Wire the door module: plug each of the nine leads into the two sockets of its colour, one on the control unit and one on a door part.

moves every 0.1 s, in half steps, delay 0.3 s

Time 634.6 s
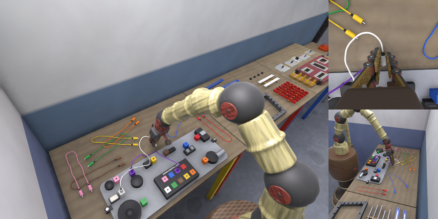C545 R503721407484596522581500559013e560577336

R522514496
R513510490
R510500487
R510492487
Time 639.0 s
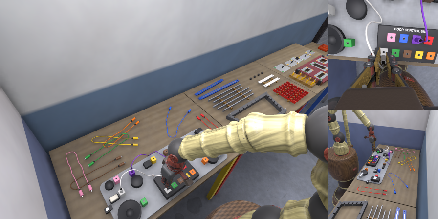C545 R520704340496600503572501569012e582558299

R501520502
R503522500498500497500
R502520499
R502516499
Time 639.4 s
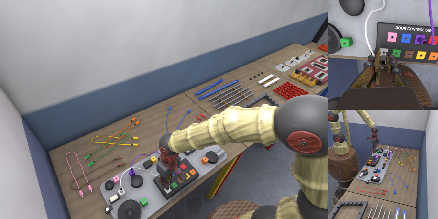C545 R519708341503600494572502569012e575560304

R503516498
R504516499
R504516499
R503520498
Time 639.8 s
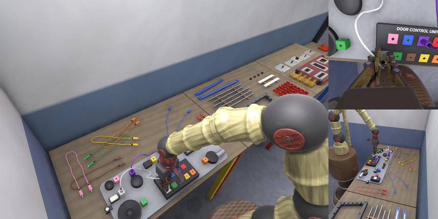C545 R519713341504600493573501569012e571562307

R503524498
R503522498
R503516498
R505516496
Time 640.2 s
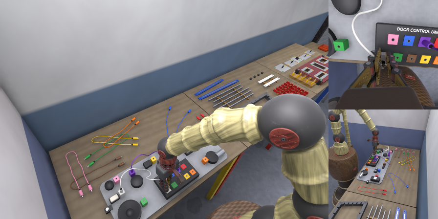C545 R519715341505600493572501569012e569563309

hold
hold
R502508499
R501500502500500500510
R501498502
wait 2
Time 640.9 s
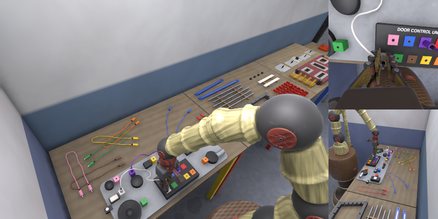C545 R519715341505600493572501569012e568563309

hold
hold
hold
R502496499501500502500
R503496498
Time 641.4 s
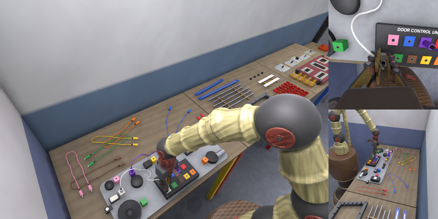C545 R519715341505600493572501569012e568563309

R510496490
R518496484
R529494469
R538486460
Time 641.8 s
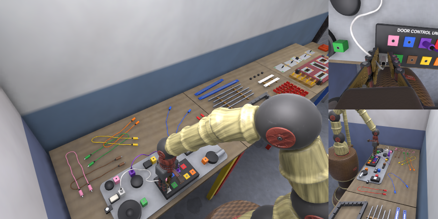C545 R519715342505600493572501569022e569563309

R537460463
R530430474500500500506
R521404494500496500500
R516396518500490500500
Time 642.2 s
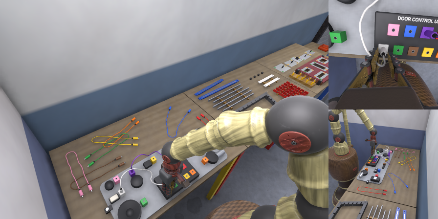C545 R524714336504600493572501569022e574561304

R517418558500478500500
R520446594500468500500
R522470615500462500500
R524482621500458500500
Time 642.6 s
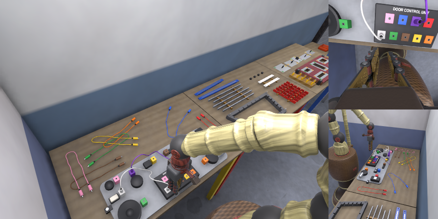C545 R529696334504600494570501572024e589555294

R528488623503456500500
R528488623504456502500
R526490624506456501500
R526494624504456499500
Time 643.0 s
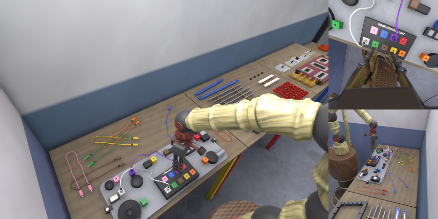C545 R533689357504600494548503588028e587555300

R526496624504456499500
R527496626504456499500
R527496626504456499500
R526498624503456500500
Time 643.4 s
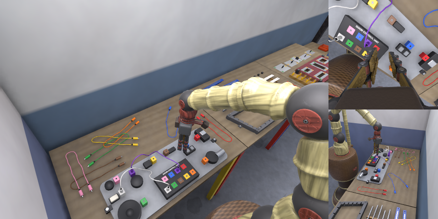C545 R539687387504600497513502599028e581559317

R526500624503456500500
R526502624506458501500
R526508624504458499500
R526512624504456499500
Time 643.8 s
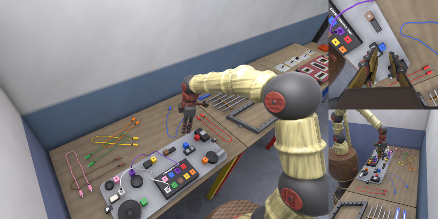C545 R543687410504600499485502599028e579563329

R527520621504456499500
R525528620504458499500
R524540616504460499500
R524554608504462499500
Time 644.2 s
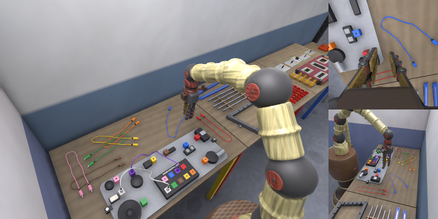C545 R548690440504600501451501587028e577575351

R520570594504466499500
R516580576504474499500
R511570550504482499500
R507552525
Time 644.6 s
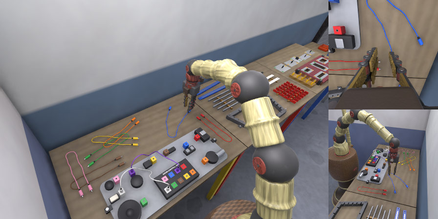C545 R552698461504600503430501572028e577587365

R503526508503496500500
hold
R502496499503500500500
R502498499
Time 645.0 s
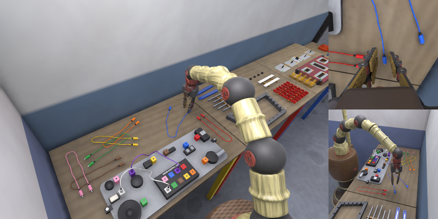C545 R554713473504600505421500561028e576600376

hold
hold
hold
R507506505500498500500
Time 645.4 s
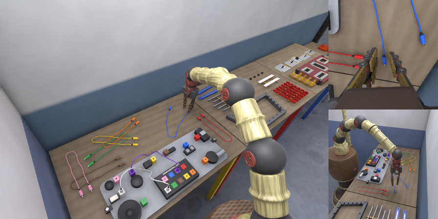C545 R554714473504600506420500561028e576600376

R514520515502496499500
R521536527503496498500
R522544531503496498500
R518542524503496498500
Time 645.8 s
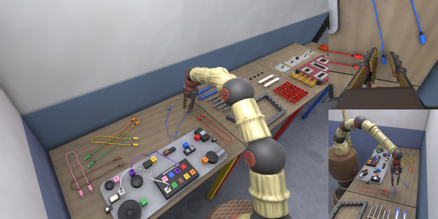C545 R555715474504600506420500560028e577601377

R510536513
R504522502
R502514496
R500504497
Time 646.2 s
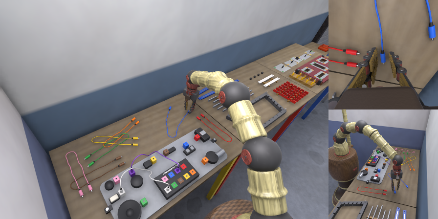C545 R559724480506600507418500558028e577609382

hold
hold
R499500498500500500484
hold
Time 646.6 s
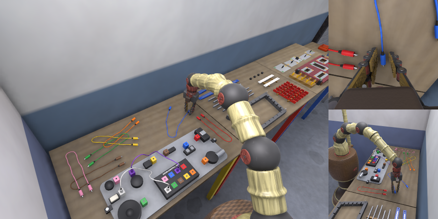C545 R559728481506600508418500557028e577611383

hold
hold
hold
R500498497
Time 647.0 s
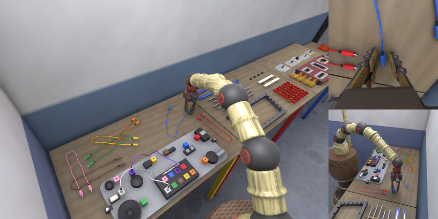C545 R559728481506600508418501557028e577612383

hold
hold
R500482497
R499464496
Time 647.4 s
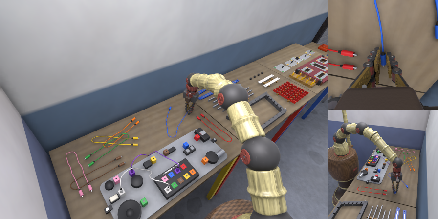C545 R559728481506600508418500557013e577612383

R498428494504506502500
R496400485502512503500
R493382475502524506500
R489384463503538508500
R482396451504554512500
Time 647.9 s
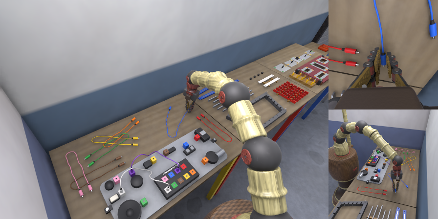C545 R559721481505599509419499559013e578607380

R475410439505570516500
R472438428505580519500
R471460424504586522500
R471484421501588524500
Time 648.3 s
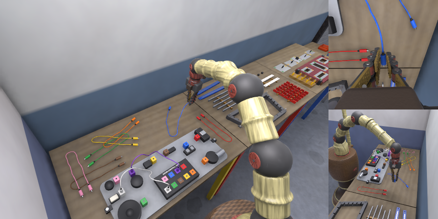C545 R556697474502599511438492578013e579590369

R471498424500588526500
R471518424498588527500
R472534425495586527500
R474560431495578527500
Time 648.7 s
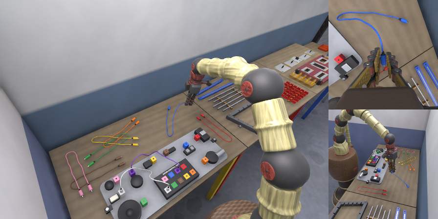C545 R550688458495599516498484599013e581576353

R476582440496568524500
R484600454495550519500
R489602470497532512500
R496584485498518507500
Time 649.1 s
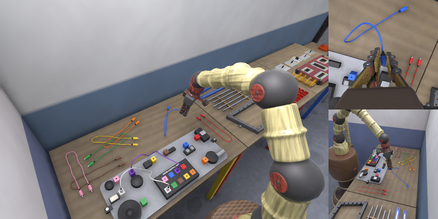C545 R544696442487597521560491580013e581571343

R499556493498508504500
R502524496
hold
hold
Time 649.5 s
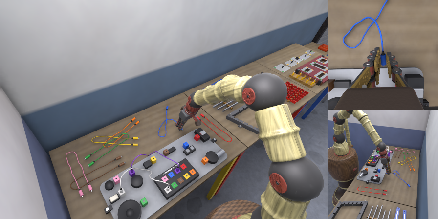C545 R541718435484596522580499560013e578577348

hold
R503504498
R505510496
R508514491
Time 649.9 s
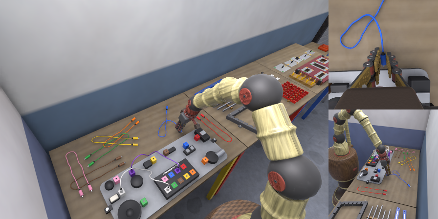C545 R541721434483596522580500559013e578579349

R509514488
R510510487
R512502486
R510492487
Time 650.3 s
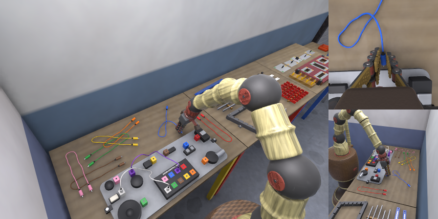C545 R542723434483596522580500559013e578580350

R509488488
R512488486
R512488483
R512488483
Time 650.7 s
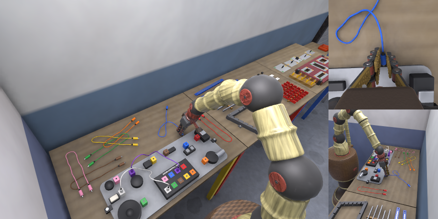C545 R543724431483596522580500559014e578579349

R512492486
R510496490
R507494492499502498493
R505480496
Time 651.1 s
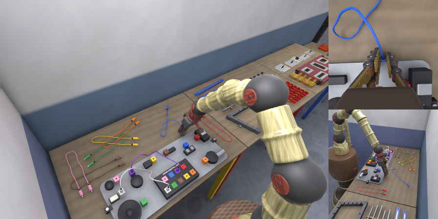C545 R545722428483596522580500559014e580577346

R500460500500500500500
R498430501
R498410497
R502408473496500498500
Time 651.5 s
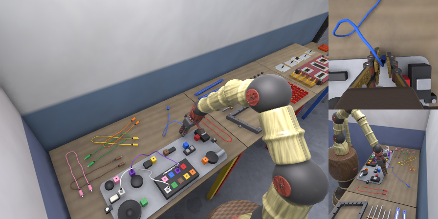C545 R546721427484596522581500559014e580576345

R506422447493500495500
R508452423492500493500
R511484410489500493500
R510506426491500495500
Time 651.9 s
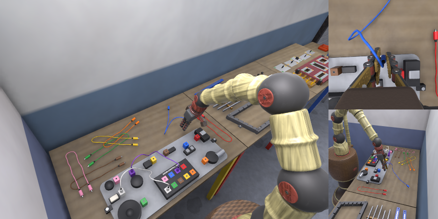C545 R546702424485597521581500559013e584565331

R507514451492500496500
R504510476
hold
hold
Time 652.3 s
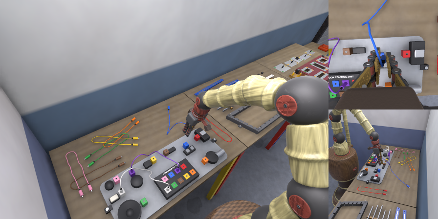C545 R548699409489598517581499559013e585562323

hold
R502502499499500498500
R500510500495500497500
R498518504489500493500
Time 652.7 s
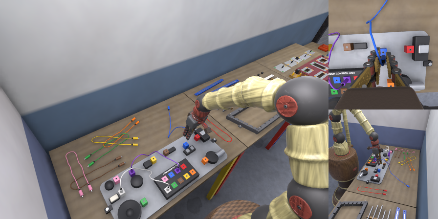C545 R548701406490598514581500559013e585562323

R495522507485500491500
R497526505487500493500
R500524503491500495500
R502522499496500498500
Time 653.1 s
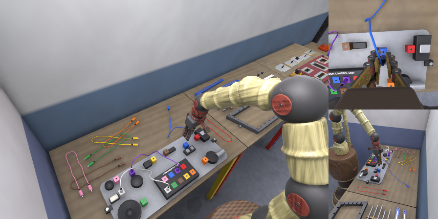C545 R548703406493599510581500559013e583564327

R502520496
R502518499
R503516500500500500500
R503516500
